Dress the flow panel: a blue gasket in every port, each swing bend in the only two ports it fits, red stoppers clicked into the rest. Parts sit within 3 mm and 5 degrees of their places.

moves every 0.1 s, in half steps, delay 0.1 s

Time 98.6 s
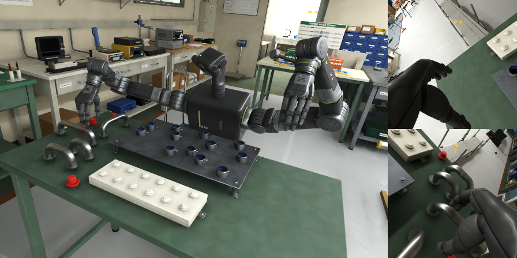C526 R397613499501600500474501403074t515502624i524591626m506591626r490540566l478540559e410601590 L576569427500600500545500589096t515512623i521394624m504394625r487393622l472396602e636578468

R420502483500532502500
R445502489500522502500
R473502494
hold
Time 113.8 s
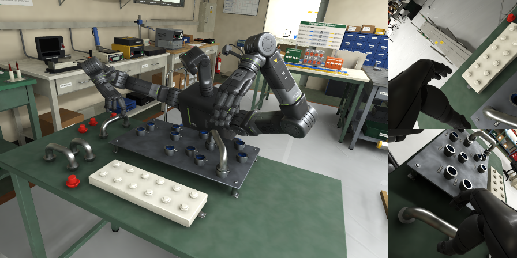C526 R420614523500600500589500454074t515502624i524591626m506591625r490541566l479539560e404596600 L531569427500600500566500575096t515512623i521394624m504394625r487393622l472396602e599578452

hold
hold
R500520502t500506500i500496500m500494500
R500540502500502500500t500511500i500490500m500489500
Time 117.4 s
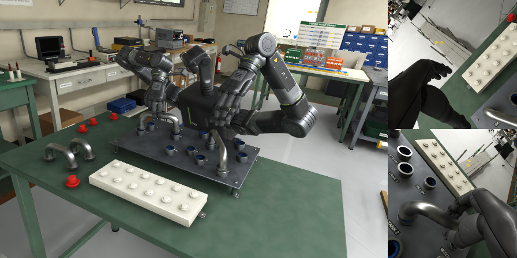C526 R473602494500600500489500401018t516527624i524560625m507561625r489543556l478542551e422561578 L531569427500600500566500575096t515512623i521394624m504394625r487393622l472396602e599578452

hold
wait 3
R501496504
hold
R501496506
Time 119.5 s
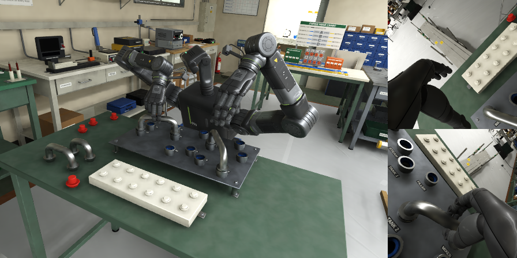C526 R472606495497600500489500401018t516528624i524560625m507560625r490543556l478542551e422562577 L531569427500600500566500575096t515512623i521394624m504394625r487393622l472396602e599578452

hold
R500498502500498502500t501513497i499494498m499493497
R500498502500496502500t500504499i500498499m500498499
Rt500499500i500501500m500501500
Rt500499500
Rt500499500i500502500m500502500
R496496503t500498500i500503500m500503500
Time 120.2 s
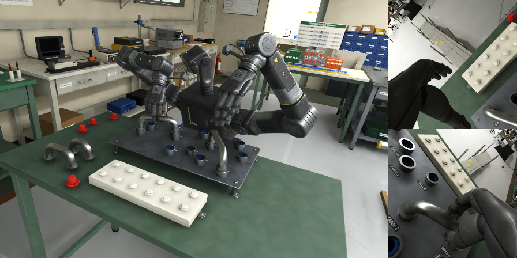C526 R472606495496600501491500400022t516525624i524562626m506562625r490543556l478542551e422562577 L531569427500600500566500575096t515512623i521394624m504394625r487393622l472396602e599578452

R484490503t500495500i500507500m500507500r500499501l500499501
R464486502498504498500t500488500i500513500m500513500r500499502
R431490501498508498500t500485500i500517500m500517500r500498506l501498505
R401500500500510498500t499483500i500518500m500518500r500499504l501499503
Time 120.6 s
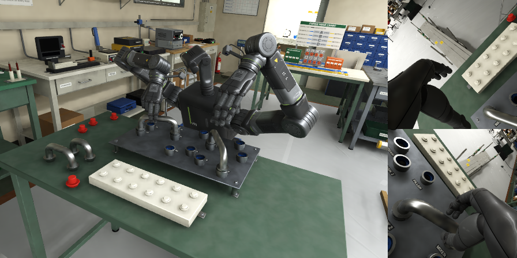C526 R465604494497600500488499401045t516515624i524575626m507575625r490542558l478541552e419565580 L531569427500600500566500575096t515512623i521394624m504394625r487393622l472396602e599578452

R382508499500512500500t499485500i500517500m500517500r500499507l501499506e468538540
R378512496500512500500t500491500r500499505e473536535
R384512485500512500500t500497500l501499504e477534522
R384514474500514498500l500500502e483530505
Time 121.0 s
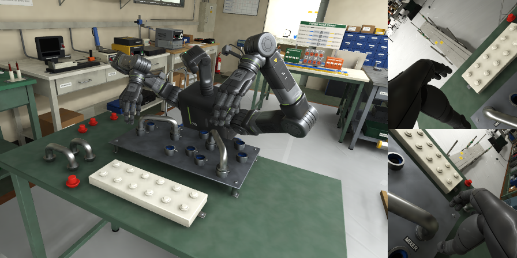C526 R442607493498600500480500402075t515501624i524591626m507591625r490540565l479539558e414572587 L531569427500600500566500575096t515512623i521394624m504394625r487393622l472396602e599578452

R390514457500514498500r500500501
R398514446498512500500
R406514432498512500500
R410514424500514500500e507510434
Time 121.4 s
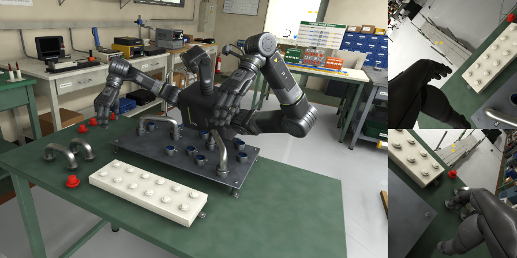C526 R421610482499600500472500404075t515502624i524591626m507591625r490540566l478539559e411577582 L531569427500600500566500575096t515512623i521394624m504394625r487393622l472396602e599578452

R417514416500514500500
R426512417498512500500
R440512433498510500500
R458510452
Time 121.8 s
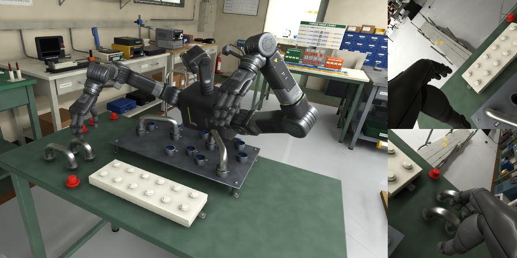C526 R405613466500600501464501407074t515502624i524591626m507592625r490540566l478539559e414580567 L531569426500600500566500575096t515512623i521394624m504394625r487393622l472396602e599578452

R480506477
R495500493498502500500
hold
hold
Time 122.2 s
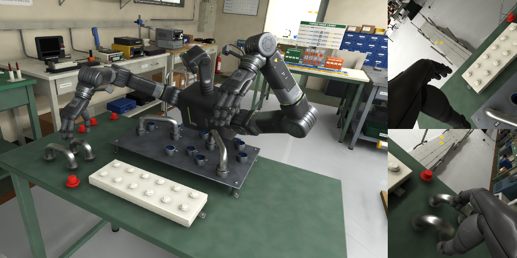C526 R403614463500600500462500407074t515502624i524591626m507592625r490540566l478539559e415581563 L531569427500600500566500575096t515512623i521394624m504394625r487393622l472396602e599578452

hold
hold
hold
R501520504t500505500i500496500m500494500
R503540504t500511500i500490500m500489500e495512505
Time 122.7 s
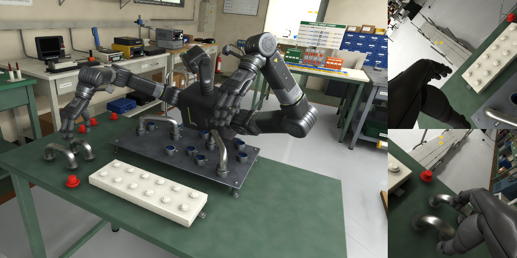C526 R403614463500600500462500407074t515502624i524591626m507591625r490540566l478539559e415582563 L531569427500600500566500575096t515512623i521394624m504394625r487393622l472396602e599578452

R501546504t500511500i500489500m500488500
R500530502t500511500i500489500m500488500
R499514504t500510500i500488500m500488500
R501504504t500509500i500488500m500488500
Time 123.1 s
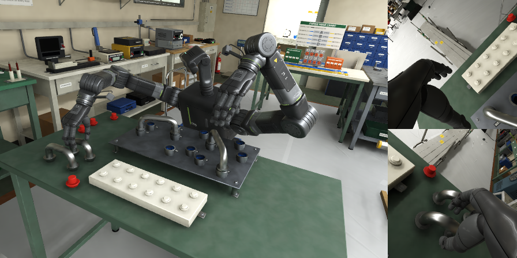C526 R403622463500600500462500407048t515515625i524579626m507577625r490540566l478539559e413584564 L531569426500600500566500575096t515512623i521394624m504394625r487393622l472396602e599578452

Rt500509500i500487500m500488500
R500498502t500510500i500487500m500487500
Rt500511500i500493500m500494500
Rt500511500i499494500m500499500
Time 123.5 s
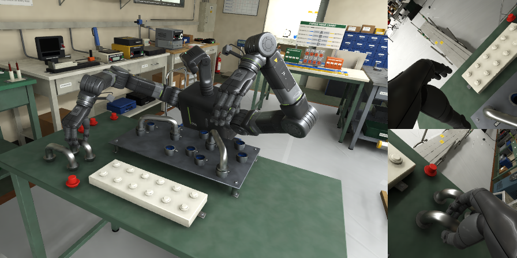C526 R403623463500600500462500407022t515526625i524563626m507562626r490540566l478539559e413584564 L531569427500600500566500575096t515512623i521394624m504394625r487393622l472396602e599578452

Rt500503498i499497498m500498498
Rt501508496i498493497m499493496r500500497l501500498
Rt502514494i498490496m499490495
R502494502i499492498m499492497r500500497l501501497
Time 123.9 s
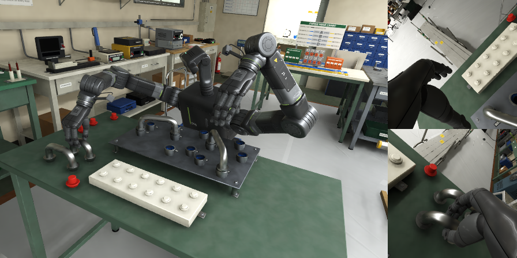C526 R403623463500600500462500407019t515527624i523561625m506561625r490540565l479539559e413584564 L531569427500600500566500575096t515512623i521394624m504394625r487393622l472396602e599578452

R512480502498498500500t502516496i499492498r500500497
R529464503498496500500m500493498l501500498
R561448504500490500500m500492497r500500497l500500498
R594438503500486500500t501515496r500500497l500500498
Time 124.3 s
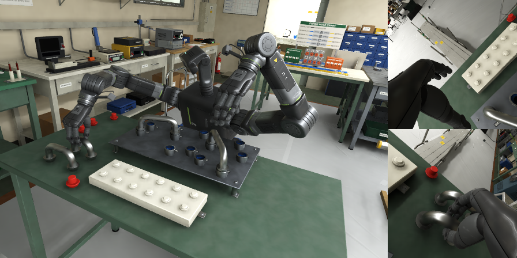C526 R406619463500600500464500407018t515528624i523561625m506561625r490540561l479540556e414581564 L531569427500600500566500575096t515512623i521394624m504394625r487393622l472396602e599578452

R618432501500482500500e527456490
R626432502500480500500r500501497l500501498
R632436501500480500500
R632444501500482500500
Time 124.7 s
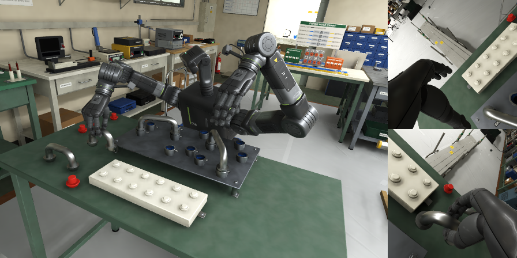C526 R429607463500600500476500403018t515528624i523561625m506561625r490541558l478541553e420573562 L531569427500600500566500575096t515512623i521394624m504394625r487393622l472396602e599578452

R636454502500482500500r500501498l500501498e540464471
R638464502500482500500e543464469
R640478501500482500500e545470464
R642488501500482498500r500502499e546476462
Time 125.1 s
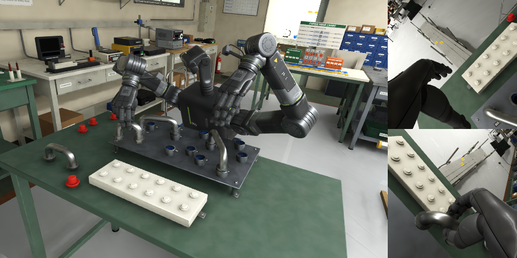C526 R457599462499600500488500401018t515528624i523561625m506561625r490542556l478542551e428566556 L531569426500600500566500575096t515512623i521394624m504394625r487393622l472396602e599578452

R640500501500480498500e549482455
R638506502500480500500e552484457
R624508502500482500500e550488457
R606508503500486500500e545492464
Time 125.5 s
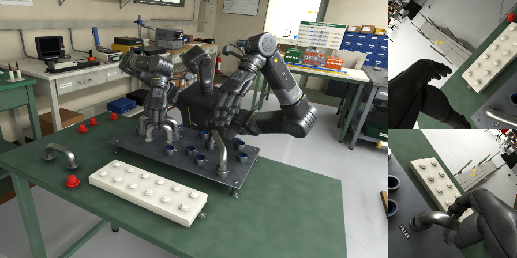C526 R485599462499600500501500400018t515528624i523561625m506561625r490543555l478542551e438562548 L531569426500600500566500575096t515512623i521394624m504394625r487393622l472396602e599578452

R572510504500490498500e532496472
R541510503
R517504503
hold
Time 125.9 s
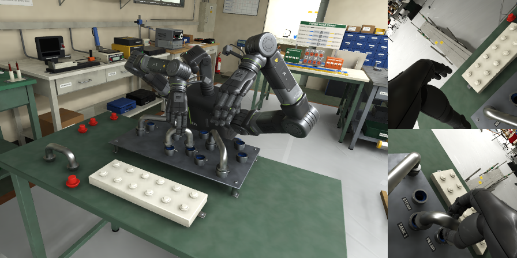C526 R498602462500600500507500400018t515528624i523561625m506561625r490543555l478542551e442561545 L531569427500600500566500575096t515512623i521394624m504394625r487393622l472396602e599578452

hold
hold
hold
hold
hold
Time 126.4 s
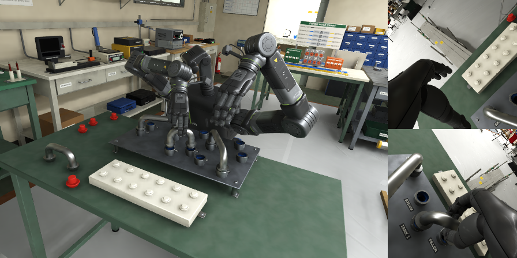C526 R498602462500600500507500400018t515528624i523561625m506561625r490543555l478542551e442561545 L531569427500600500566500575096t515512623i521394624m504394625r487393622l472396602e599578452

R498496502
hold
R498494502
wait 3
R503498506496498501500
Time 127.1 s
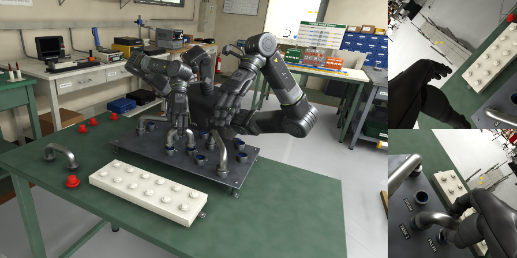C526 R498602461500600500507500400018t515528624i523561625m506561625r490543555l478542551e442561545 L531569427500600500566500575096t515512623i521394624m504394625r487393622l472396602e599578452

R505502507492498501500
R503508508
R501512504
R500516502
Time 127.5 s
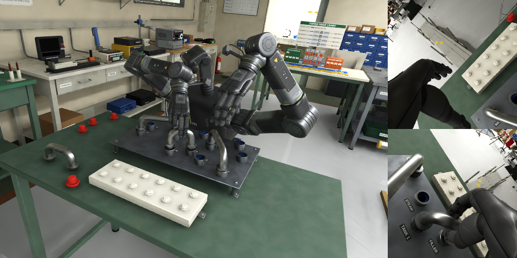C526 R499604462500600497508497400018t515528624i523561625m506561625r490543555l478542551e441562545 L531569427500600500566500575096t515512623i521394624m504394625r487393622l472396602e599578452

R500514502
R501508504
R499500504t500515496
hold
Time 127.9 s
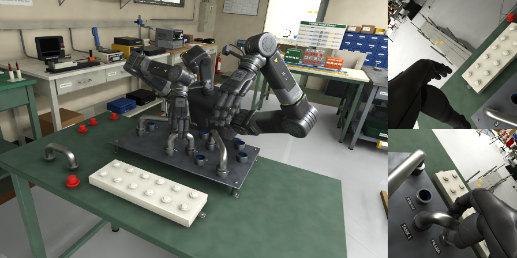C526 R499606462500600497508497400018t515528624i523561625m506561625r490543555l478542551e441562545 L531569427500600500566500575096t515512623i521394624m504394625r487393622l472396602e599578452

hold
hold
R500498502500498500500t500508499i500496499m500496499
R500498502500496500500t501500500i500500501m500499500
R501498504500496500500t500499500i500501500m500501500
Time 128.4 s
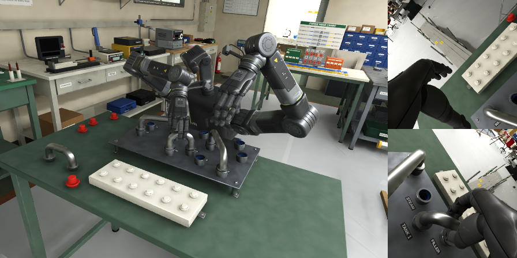C526 R499606462500600497509497400019t514527624i524561626m507561625r490543555l478542551e441563545 L531569427500600500566500575096t515512623i521394624m504394625r487393622l472396602e599578452

Rt500499500i500502500m500502500
Rt500498499i500502499m500503499
R498496502t500497500i500503500m500503500
R486490500t500492500i500511500m500510500r500498504l501498502
R469484499500504500500t500487501i500515500m500515501l500499503
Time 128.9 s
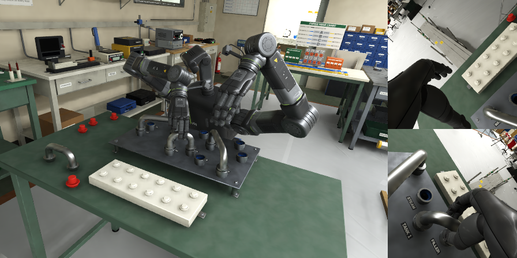C526 R498606462500600497510497401026t514524624i524564626m507565625r490543555l478542551e440563545 L531569427500600500566500575096t515512623i521394624m504394625r487393622l472396602e599578452

R437488496500508500500t500484500i500518499m500518500r500498507l501498506
R407494491500512500500t501482500i500518500m500519500l500500504e465514522
R382502487500516500500i500514500r500499503l500500502e458520525
R374506486500516500500t500494500i500508500m500508500r500500502l500500502e458524525
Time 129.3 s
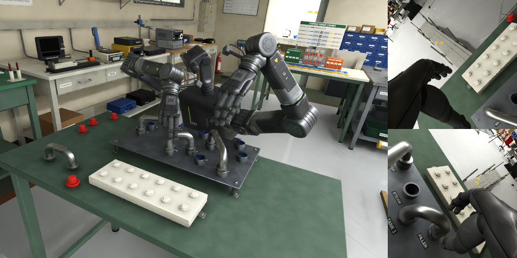C526 R484605460500600497504497400066t515505624i524586626m507586626r490541563l478540556e434566549 L531569427500600500566500575096t515512623i521394624m504394625r487393622l472396602e599578452

R370508487502518500500t500499500r500500502e460526525
R368510487502518500500e463528520
R370508485500518500500r500500502l500500501e468528515
R370510485500518500500e473528510
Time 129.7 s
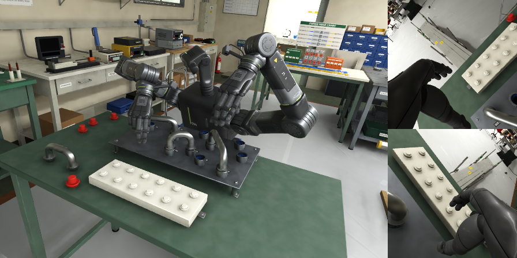C526 R458607457500600498492498400074t515502624i524591625m507591626r490541565l478540558e426571554 L531569427500600500566500575096t515512623i521394624m504394625r487393622l472396602e599578452

R370510487500518500500e479526506
R368510487500518500500l501499501e482526501
R370508487500518500500e487526496
R370510487502518500500
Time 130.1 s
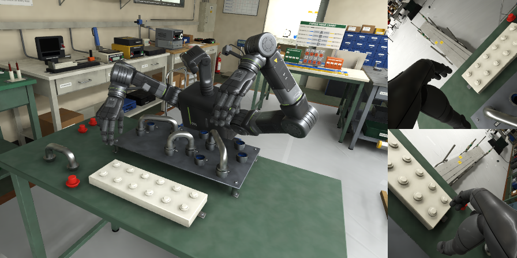C526 R432609454500600499479499402074t515502624i524591625m507591626r490541566l479539559e422576555 L531569427500600500566500575096t515512623i521394624m504394625r487393622l472396602e599578452

R370510487502518502500
R372512485500518502500
R376510486500516502500
R384510487500516500500
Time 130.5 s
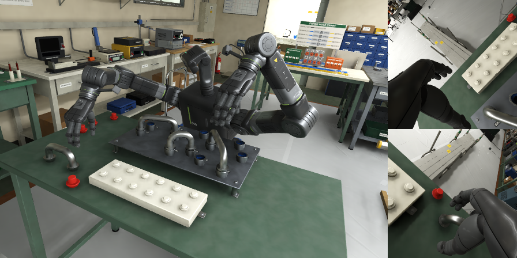C526 R406612450500600500468500405074t515502624i524591625m507591626r490541566l479539559e423582549 L531569426500600500566500575096t515512623i521394624m504394625r487393622l472396602e599578452

R412508492500512502500
R442508495498508502500
R473504498498504502500
hold
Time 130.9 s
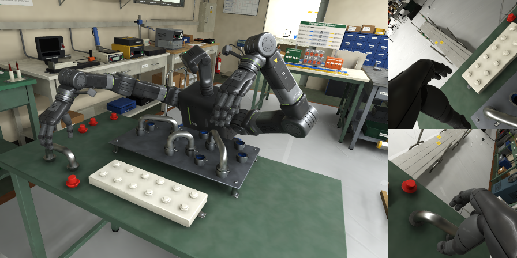C526 R390614449500600500461500408074t515502624i524591625m507591626r490541566l479539559e427586541 L531569426500600500566500575096t515512623i521394624m504394625r487393622l472396602e599578452

hold
hold
hold
hold
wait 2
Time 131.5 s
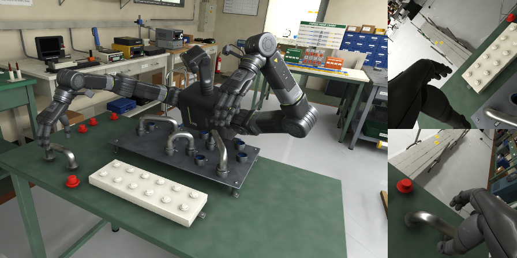C526 R390614448500600500460500408074t515502624i524591625m507591626r490541566l479539559e427586541 L531569427500600500566500575096t515512623i521394624m504394625r487393622l472396602e599578452

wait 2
R503520506t500506500i500494500m500495500
R503540506t500511500i500489500m500489500
R501544506t500512500i500488500m500488500
R501530504t500511500i500488500m500488500e491508508
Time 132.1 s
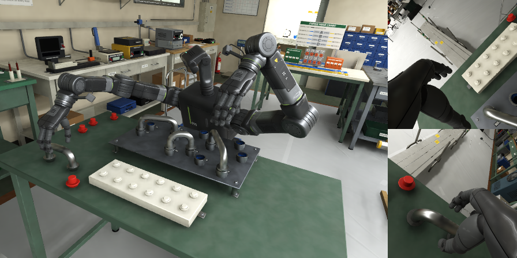C526 R390620449500600500460500408056t515511624i524582625m507582626r490541566l479539559e424588544 L531569427500600500566500575096t515512623i521394624m504394625r487393622l472396602e599578452

R503514504t500510500i500488500m500488500
Rt500509500i500488500m500487500
Rt500509500i500488500m500487500
Rt500510500i500488500m500487500
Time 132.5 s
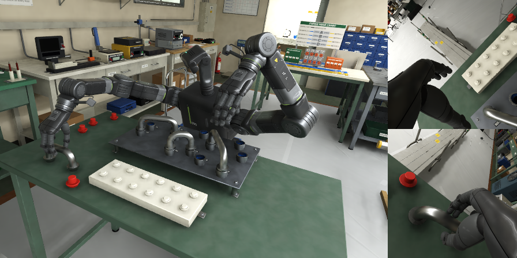C526 R390622449500600500460500408030t515522624i524567626m507567626r490541566l479539559e423588545 L531569427500600500566500575096t515512623i521394624m504394625r487393622l472396602e600578452

Rt500510500i500494500m500494500
Rt500508500i500496500m500498499
Rt500505498i499497498m499497497r500500499
Rt501510496i499493497m499492496r500500497l500500498
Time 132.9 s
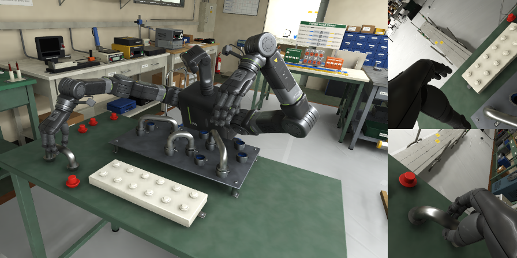C526 R390622449500600500460500408020t515528625i524563626m507563626r490541566l479539559e423588545 L531569427500600500566500575096t515512623i521394624m504394625r487393622l472396602e599578452

Rt502514495i498491497m499490496
R501494504r500500497l501500497
R503478508t502517495i499492498m500491497r499500497
R506460513l501501497
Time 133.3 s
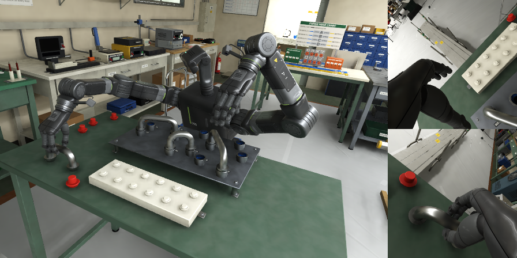C526 R390622449500600500460500408019t515527624i523561625m506561625r490541562l479539556e423588545 L531569426500600500566500575096t515512623i521394624m504394625r487393622l472396602e599578452

R514434524r500500497
R522416535t501516495l500500498
R525404542r500501497l500500498
R525408542
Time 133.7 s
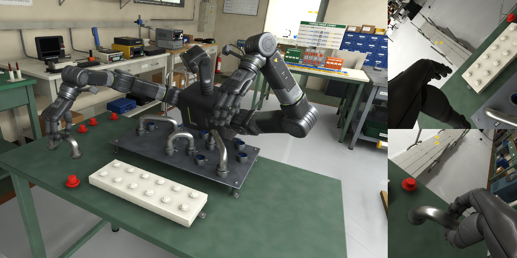C526 R394607454499600500460500408018t515528624i524561625m507561625r490541559l479540554e423581550 L531569427500600500566500575096t515512623i521394624m504394625r487393622l472396602e600578452

R522424535
R516446526r500501498l500501498e510474509
R509470517e507484505
Re504494499
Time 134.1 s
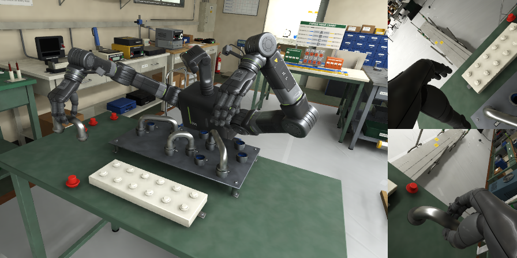C526 R397596459500600500460500408018t515528624i524561625m507561625r490542557l479541552e424575553 L531569426500600500566500575096t515512623i521394624m504394625r487393622l472396602e599578452

Rr499501499l500501499
hold
hold
B497503500
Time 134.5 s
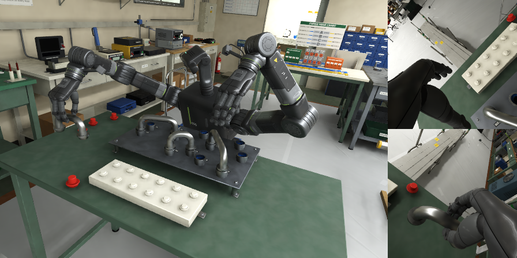C526 R397596459500600500460500408018t515528624i524561625m507561625r490543556l478542551e423575553 L531569427500600500566500575096t515512623i521394624m504394625r487393622l472396602e599578452

B489510500
B478521500
B468531499
B462537499
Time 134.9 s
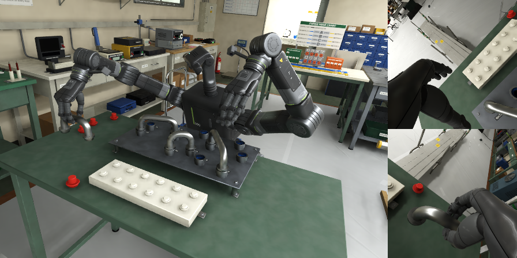C526 R407596461500600500460500408018t515528624i524561625m507561625r490543556l478542551e435574555 L541568428501600500566500575096t515512623i521394624m504394625r487393622l472396602e611578453

B459539500
R500500500 B462536500
B467531499
B476523499
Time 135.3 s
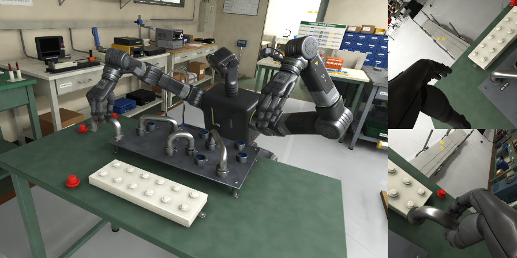C526 R432596463499600500460500408018t515528624i524561625m507561625r490543556l478542551e458575557 L566569430500600500566500575096t515512623i521394624m504394625r487393622l472396602e634578455

B487512500
hold
hold
hold
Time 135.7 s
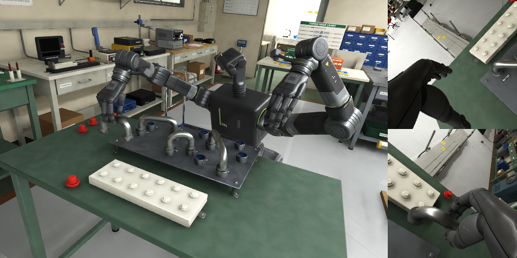C526 R435597463500600500460500408018t515528624i524561625m507561625r490543556l478542551e462575557 L569569430500600500566500575096t515512623i521394624m504394625r487393622l472396602e637578455

hold
hold
hold
hold
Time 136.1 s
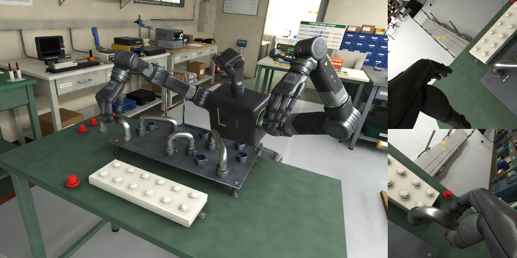C526 R436596463500600500460500408018t515528624i524561625m507561625r490543556l478542551e462575557 L570569430500600500566500575096t515512623i521394624m504394625r487393622l472396602e638578455

hold
hold
hold
R503494504
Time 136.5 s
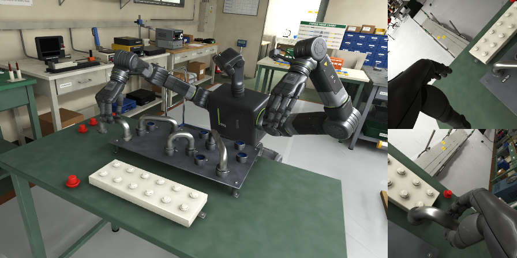C526 R435596463500600500460500408018t515528624i524561625m507561625r490543556l478542551e462575557 L569569430500600500566500575096t515512623i521394624m504394625r487393622l472396602e638578455

R504488510
R511478516500498500500
R524464533500494500500
R543456554500490500500
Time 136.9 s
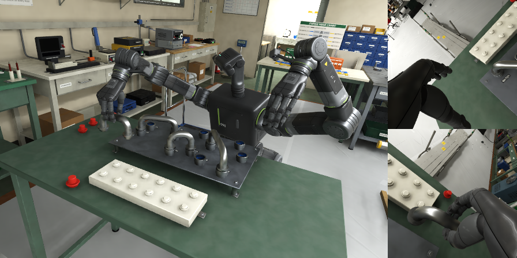C526 R438593465500600500462500408018t515528624i524561625m507561625r490543556l478542551e462573560 L570569430500600500566500575096t515512623i521394624m504394625r487393622l472396602e638578455

R558454571500486500500
R566454580500484500500e480480576
R569458584500482498500e482484576
R569464584500482498500e486486573
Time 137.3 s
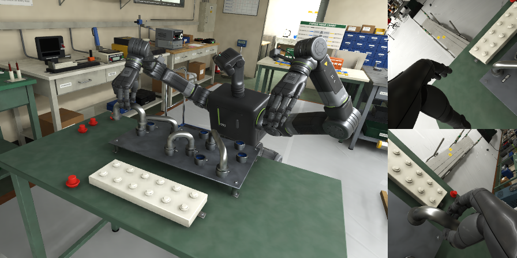C526 R450585480499600500471499404018t515528624i524561625m507561625r490543556l478542551e458569575 L570569430500600500566500575096t515512623i521394624m504394625r487393622l472396602e638578455

R571472586502482498500e487492569
R573478587502484500500e489496567
R571488588502484500500e488504565
R573498587500484498500e489508567
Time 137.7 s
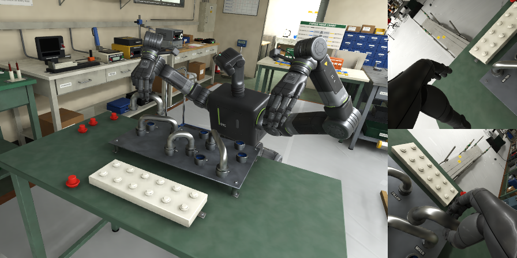C526 R464581497499600500483499402018t515528624i524561625m507561625r490543556l478542551e455568589 L570569430500600500566500575096t515512623i521394624m504394625r487393622l472396602e638578455

R566522578502484498500
R558548568502484498500
R541572550502488498500
R521582529
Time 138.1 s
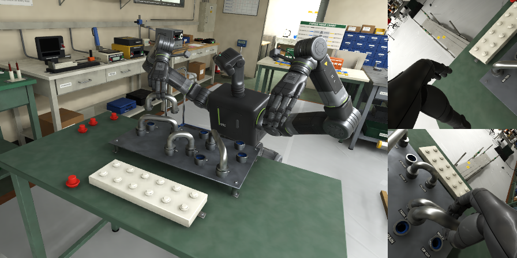C526 R476590510500600500493500400018t515528624i524561625m507561626r490543556l478542551e452574601 L570569430500600500566500575096t515512623i521394624m504394625r487393622l472396602e638578455

R508572513500498500500e487528522
R503552506 L500498502
R502528502
R502510502
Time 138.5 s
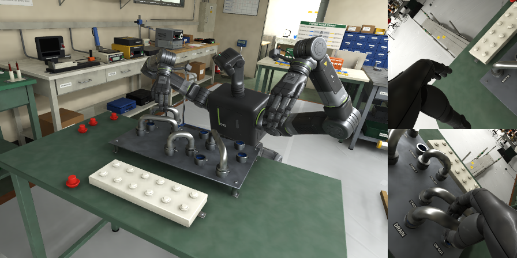C526 R477602511500600500494500400018t515528624i524561625m507561626r490543556l478542551e449579605 L569569430500600500566500575096t515512623i521394624m504394625r487393622l472396602e638578455

hold
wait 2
R500496502
Rt500515496i498491497
hold
